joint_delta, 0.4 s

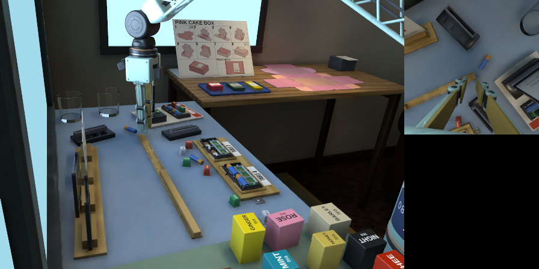R joints 25 56 74 0 52 -11, 886 -397 917, -2 2 -100, -24 -97 -1, 29. Torso joints 163. Base. Camera 771 754 1402, -7 -91 -41, -100 5 7

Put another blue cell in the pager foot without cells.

R511558364496561731500 B500500500
